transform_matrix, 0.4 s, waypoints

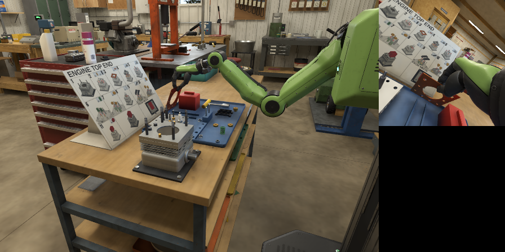R 715 -145 955, 42 1 -91, 91 2 42, 0, tips 16 40 124, 23 51 125, 9 51 125, -10 42 56. Base. Camera 246 783 1240, 37 -83 -42, -92 -40 -1
matrix: -0.021 0.906 0.424 0.715 1.000 0.020 0.007 -0.145 -0.003 0.424 -0.906 0.955; gripper: 0.000; thumb: 0.016 0.040 0.124; index: 0.023 0.051 0.125; middle: 0.009 0.051 0.125; ring: -0.010 0.042 0.056
base: 0.000 0.000 0.000

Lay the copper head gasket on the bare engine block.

matrix: -0.013 0.601 0.799 0.691 1.000 0.012 0.008 -0.145 -0.005 0.799 -0.601 1.007; thumb: 0.018 0.068 0.111; index: 0.020 0.039 0.120; middle: 0.005 0.040 0.117; ring: -0.010 0.043 0.056
